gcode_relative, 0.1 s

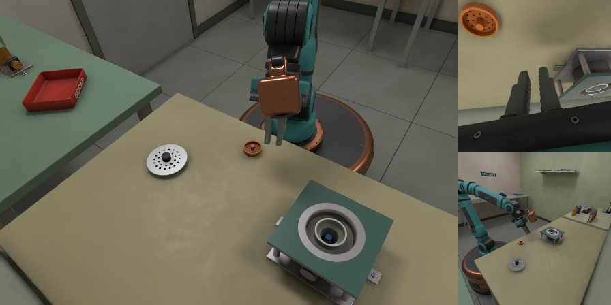R 427 343 86, 42 40 -81, -68 73 0, 13. Camera 716 705 559, -30 -60 -74, -85 52 -7

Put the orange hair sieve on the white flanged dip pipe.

G91 G1 X-1.3 Y-15.9 Z-7.2 A1.4 B-1.5 C-1.6 S13.1
